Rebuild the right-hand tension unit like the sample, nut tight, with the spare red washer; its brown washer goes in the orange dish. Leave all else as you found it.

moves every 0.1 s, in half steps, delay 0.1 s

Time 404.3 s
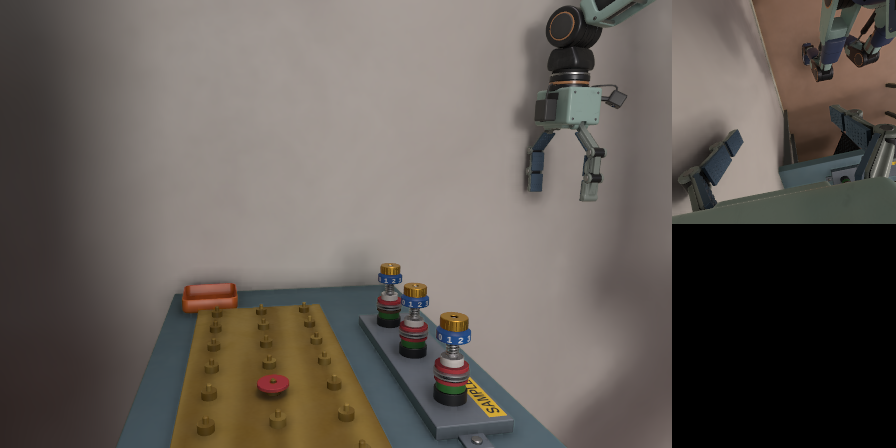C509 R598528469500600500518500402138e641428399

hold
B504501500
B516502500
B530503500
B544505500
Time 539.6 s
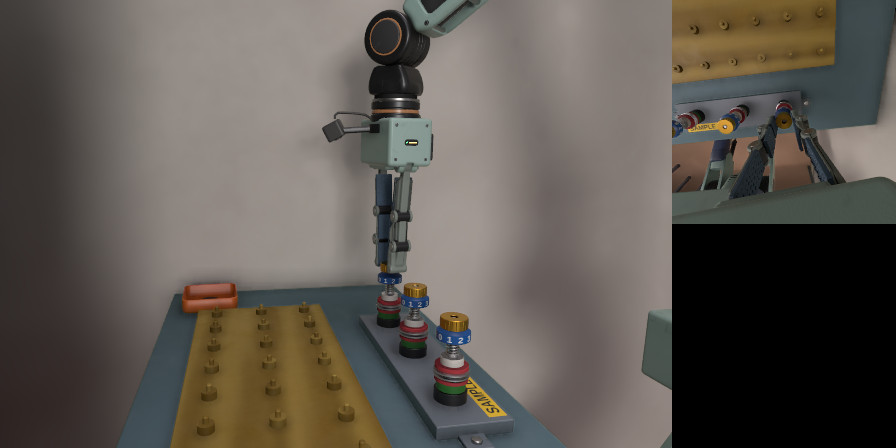C509 R518543418500600500467501594026e582431376

R500500500500580500500
R500500500500550500500
R500500500500524500500
hold
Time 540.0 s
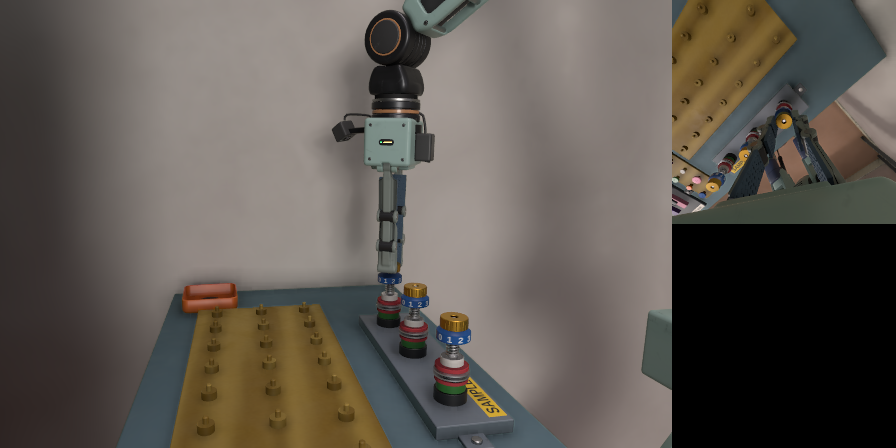C509 R518543418500600500537500593026e581431374

hold
R500500500500482500510
R500500500500462500500
R500500500500432500500
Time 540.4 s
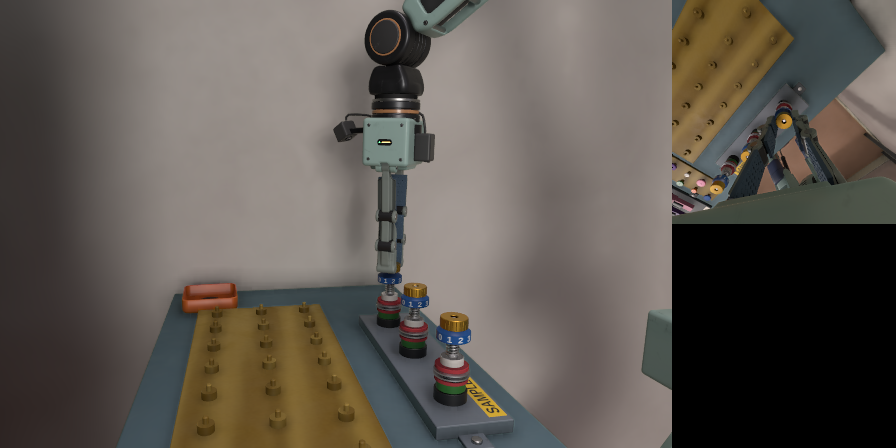C509 R518543418500600500534500594028e581431374

R500500500500406500500
R500500500500396500500
R500500500500394500500
R500500500500394500500
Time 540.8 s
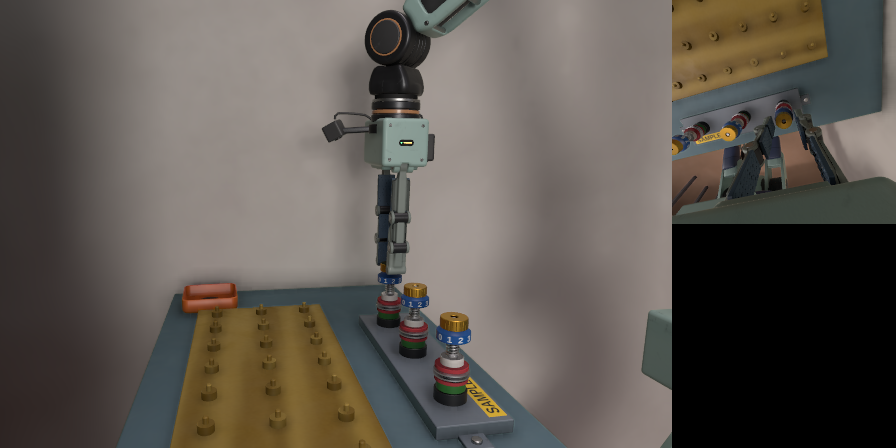C509 R518543419500600500481500598036e582431376

R500500500500394500500
R500500500500394500500
R500500500502394499500
R500500500500394500500
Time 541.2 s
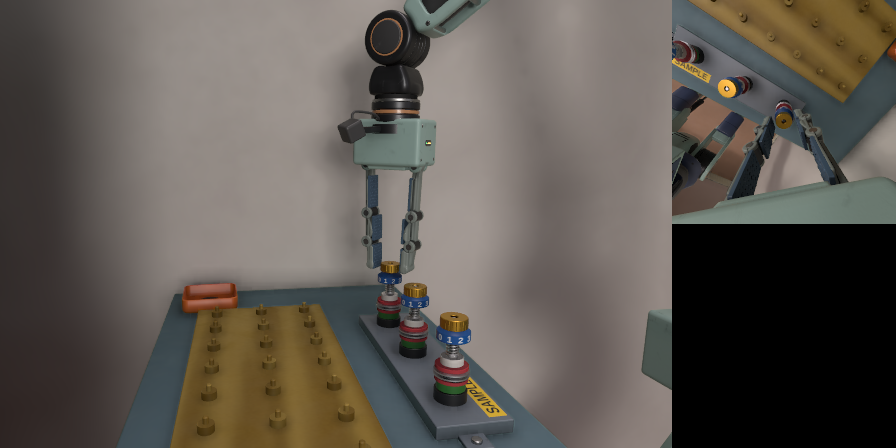C509 R518543419500600500411500546036e583430378

R500500500500394500500
R501500502500396500500
R500500500500394500500
R500500500500396500500
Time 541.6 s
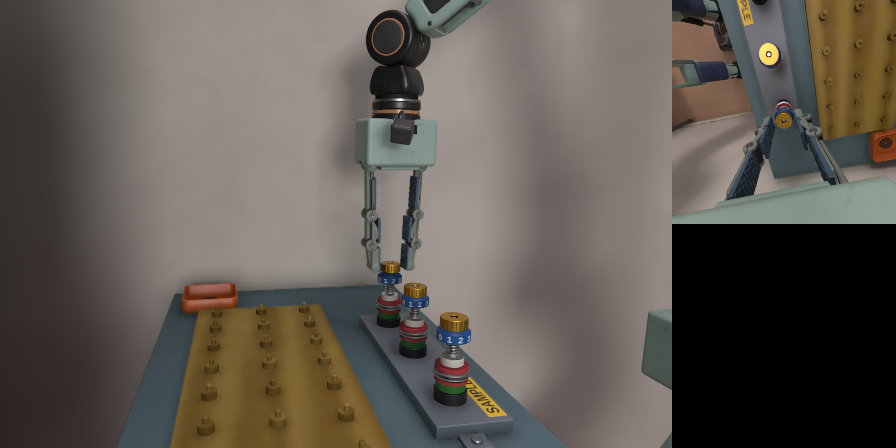C509 R518543419500600500403500476036e584430379

R500500500500394500500
R500500500500394500500
R500500500502394499500
R500500500502394499500e507500514
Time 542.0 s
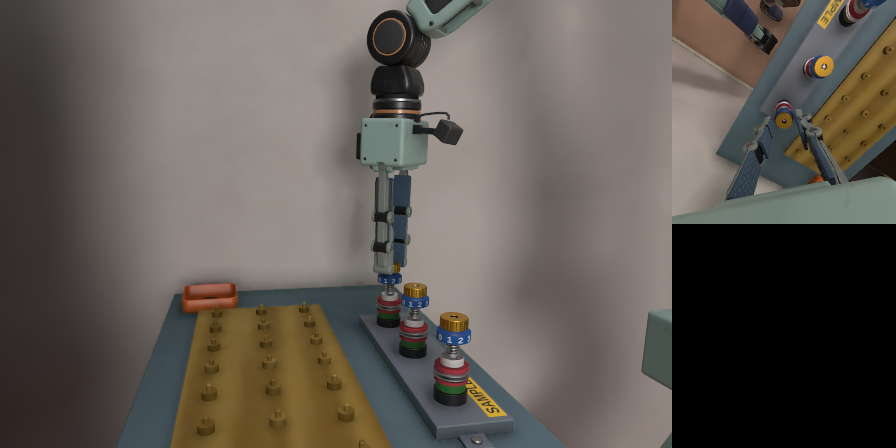C509 R518543419500600500459500409036e585430381

R500500500500394500500
R501502502500396500500
R499502498500394500500
R499500498500394500500
